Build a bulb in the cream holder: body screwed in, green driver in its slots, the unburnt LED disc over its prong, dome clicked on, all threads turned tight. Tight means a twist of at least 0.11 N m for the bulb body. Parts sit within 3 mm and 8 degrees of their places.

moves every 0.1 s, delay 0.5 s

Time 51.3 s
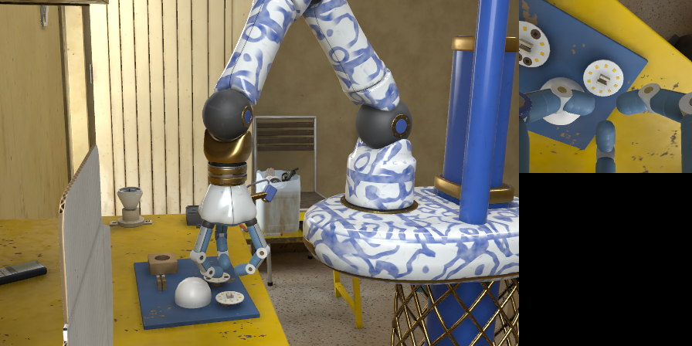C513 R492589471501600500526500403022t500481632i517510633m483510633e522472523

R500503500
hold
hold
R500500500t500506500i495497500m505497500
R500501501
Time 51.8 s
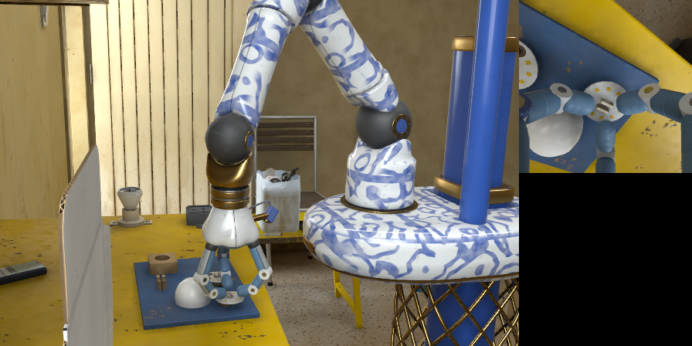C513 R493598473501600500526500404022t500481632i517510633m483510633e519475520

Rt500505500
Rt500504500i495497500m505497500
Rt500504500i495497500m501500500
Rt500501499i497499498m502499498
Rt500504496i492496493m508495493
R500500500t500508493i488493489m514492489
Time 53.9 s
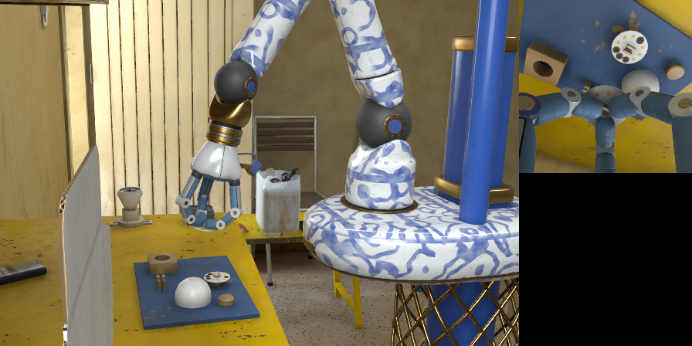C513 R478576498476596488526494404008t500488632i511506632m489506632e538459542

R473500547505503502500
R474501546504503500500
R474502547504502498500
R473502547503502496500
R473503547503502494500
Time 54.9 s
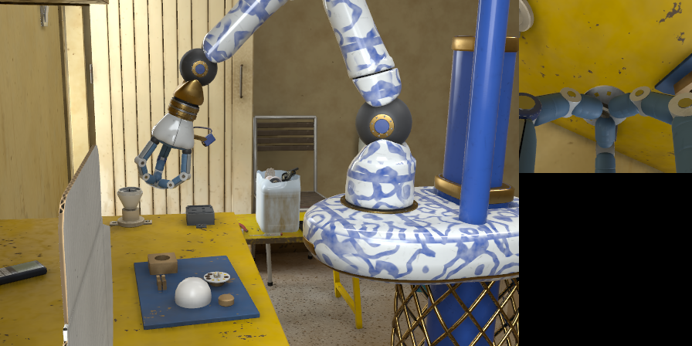C513 R449571546467594496521503402008t500488632i511506632m489506632e532461557

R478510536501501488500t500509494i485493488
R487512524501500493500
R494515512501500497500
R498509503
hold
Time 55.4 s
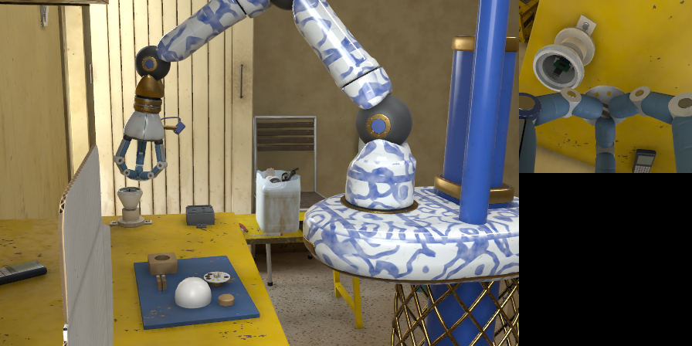C513 R435574571488599499520501402008t500488632i511506632m489506632e514474569

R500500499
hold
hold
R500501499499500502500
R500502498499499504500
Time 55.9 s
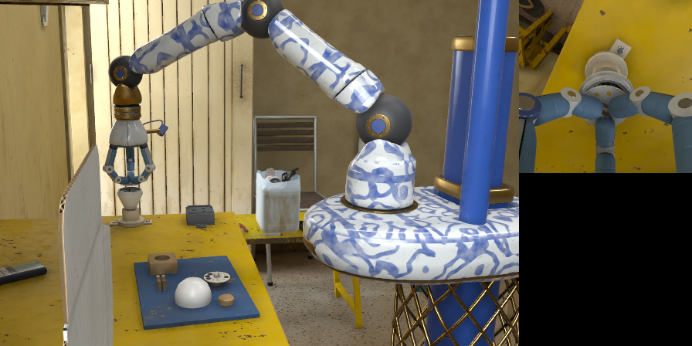C513 R429580582501600500520500402008t500488632i511506632m489506632e502487574

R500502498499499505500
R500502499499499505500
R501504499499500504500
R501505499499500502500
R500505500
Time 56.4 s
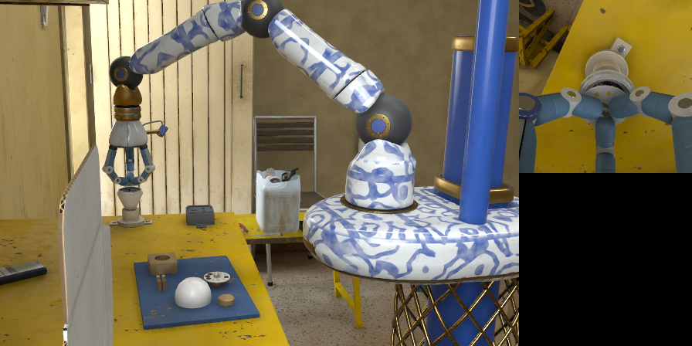C513 R428581581499600499519500402008t500488632i511506632m489506632e503486574

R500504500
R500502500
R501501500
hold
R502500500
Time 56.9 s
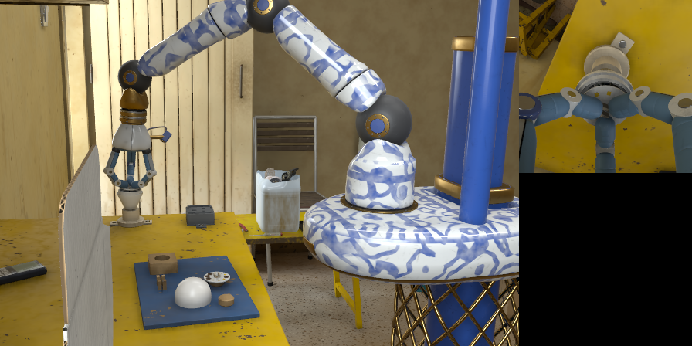C513 R429583580492600498521499402008t500488632i511506632m489506632e505484575

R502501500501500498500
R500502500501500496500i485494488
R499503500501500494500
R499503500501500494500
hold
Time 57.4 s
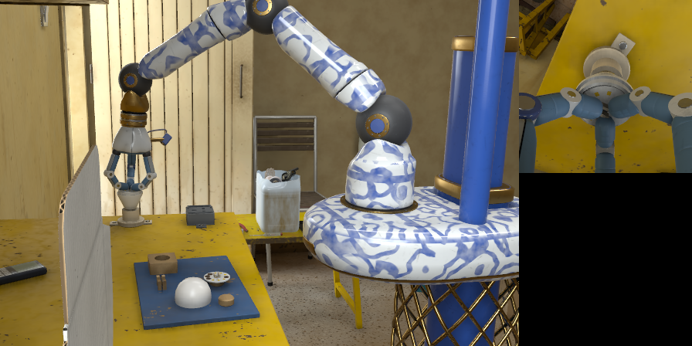C513 R429584580492600497521499402008t500488632i511506632m489506632e505484575

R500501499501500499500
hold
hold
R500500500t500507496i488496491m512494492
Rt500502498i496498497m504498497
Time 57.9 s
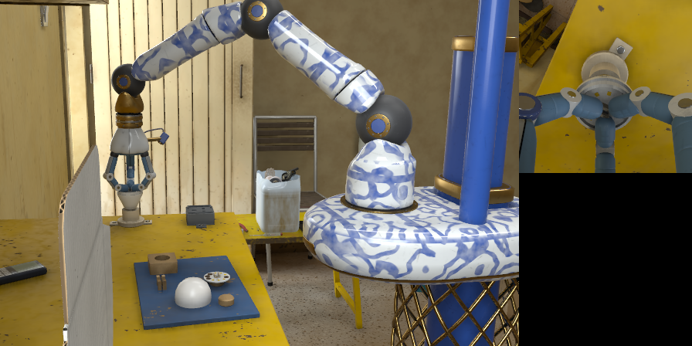C513 R429585581500600499521499402008t500488632i510506632m489506632e502487574

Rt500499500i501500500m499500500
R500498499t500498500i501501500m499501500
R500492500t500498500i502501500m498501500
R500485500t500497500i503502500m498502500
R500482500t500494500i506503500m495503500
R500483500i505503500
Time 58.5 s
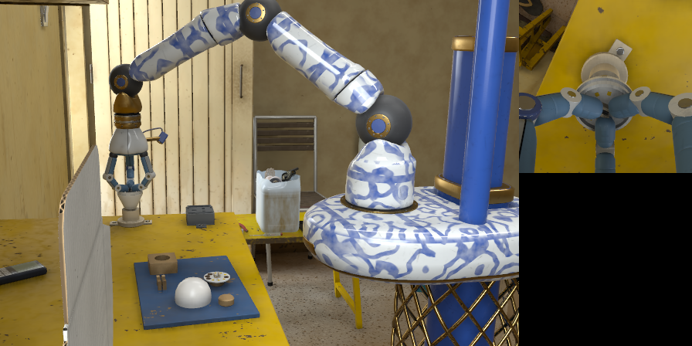C513 R429585581501600500521500402008t500488632i511506632m489506632e501488574

R500489500
hold
hold
Rt500499501
hold
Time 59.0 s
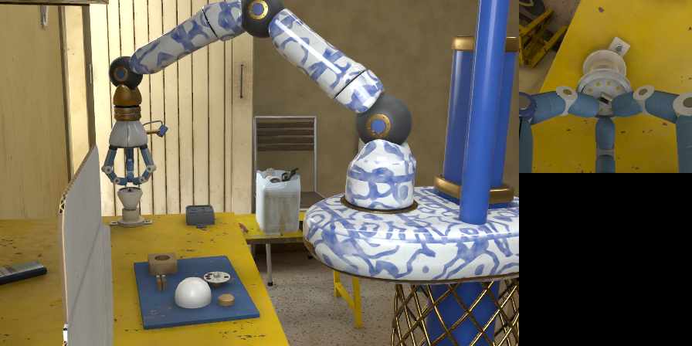C513 R429580581500600500521500402016t500484632i514508632m486508632e503486573

Rt500492506i506504506m494504506
Rt500476514i523514515m477514515
Rt500455515i538522515m462522515
Rt500452507i544526507m456526507
Rt500463500i533519500m467519500
hold
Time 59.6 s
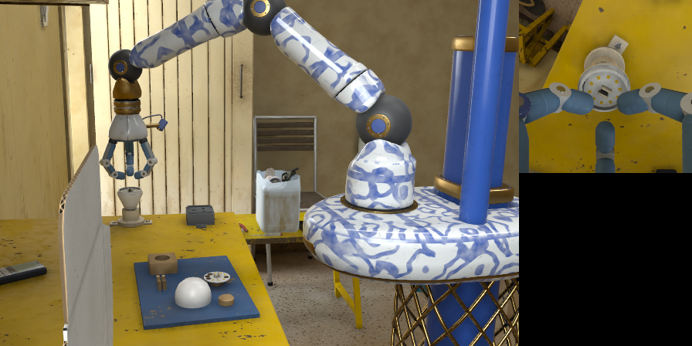C513 R429577581500600500521500402024t500479633i518510633m483510633e504485573

Ri506503498m494503498
Rt500499499
R500499499t500504500i498499500m502499500
R503496494500499502500t500509500i493496500m507496500
R506493487500499505500t500512500i490494500m510494500
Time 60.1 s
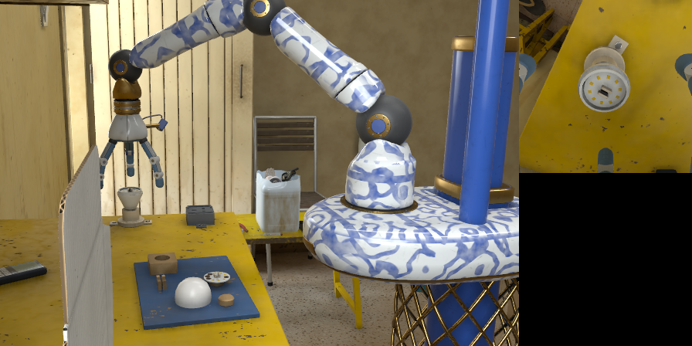C513 R429577581500600500521500402142t500421648i568539648m432540648e504485573

R512492475500498510500t500510499i491495499m509495499
R517493465500497514500t500507499i491495499m509495499
R521492457500495516500t500505500i491495500m509495500
R522492453500495516500t500505500i490494500m510494500
R522493451500495514500t500506500i489494500m510494500
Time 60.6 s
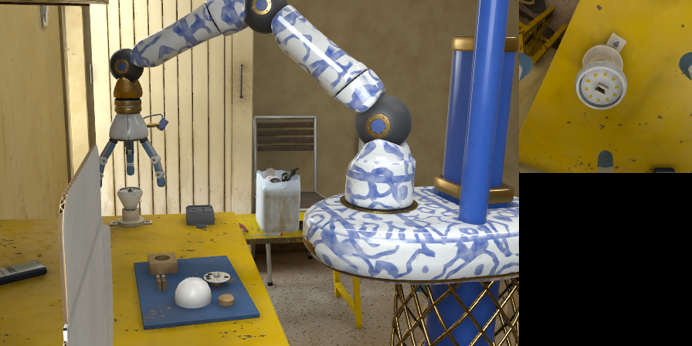C513 R429576579498600500521500402135t500425647i566538647m434538647e504484573

R523495451500494512500t500507500i490494500m510494500
R522496451500492509500t500508500i490494500m510494500
R522497452499492506500t500508500i496498500m509495500
R522498451499491502500t500508500i496498500m504498500
R522499451499491500500t500509500i496498500m503498500
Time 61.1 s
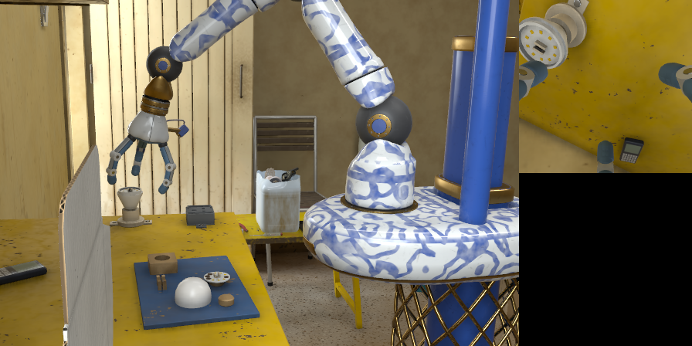C513 R439572559472596499527507404104t500437647i550529647m449529647e521468564

R521500451499491499500t500509500
R521502451499491497500t500504500i494496499m507496499
R520505451500491495500i499499500m501500500
R520507451501492493500t500502500
R520509451502493491500
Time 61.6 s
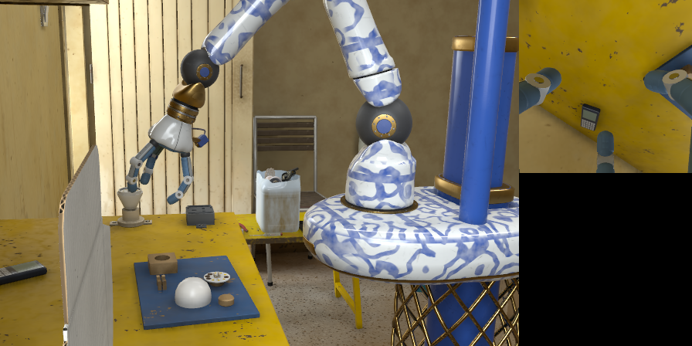C513 R451570533461592494539511409079t500449647i540523647m461522647e534460554

R520511452503494490500
R519514452504495488500
R519515453505496487500
R518516457505496487500
R516514462505497488500
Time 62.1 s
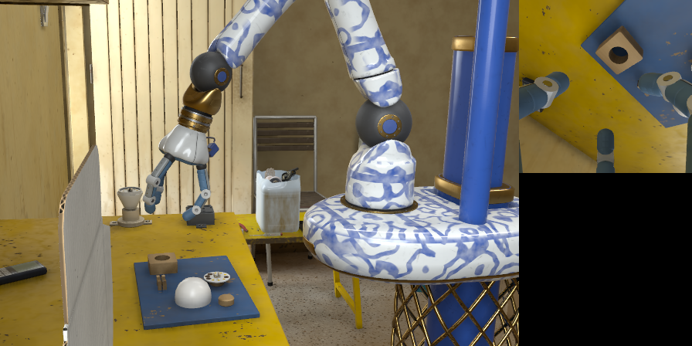C513 R463573507470595489553508416069t500456647i537521647m464521647e535460547

R512511471503498490500
R508507480502498493500
R504504490
hold
hold
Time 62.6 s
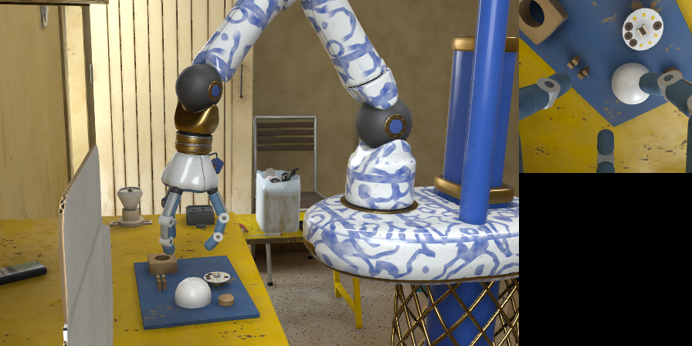C513 R474580483492600497561502421069t500457647i537521647m463521647e522468535

hold
hold
R501506500
R502514500
R502520500
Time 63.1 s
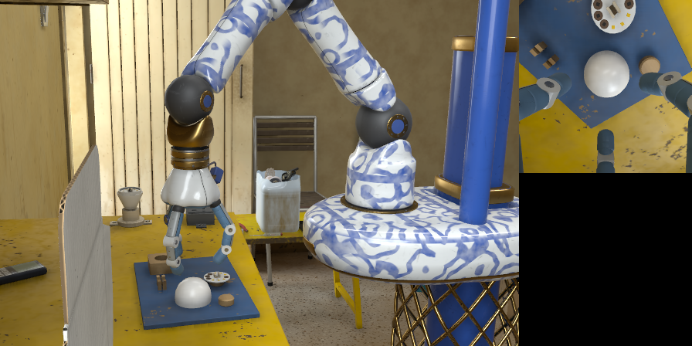C513 R477583476500600500563500422069t500457647i537521647m463521647e516473529

R502523500
R501524500
R500522500
R500517500
R500511500
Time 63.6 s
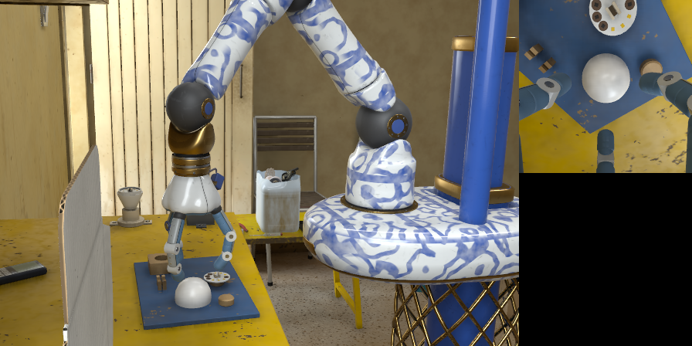C513 R478587476500600500563500422069t500457647i537521647m463521647e515474528

R500506501i500501500
Ri500502500
hold
Ri500503500
Rt500503500i497501500m502498500
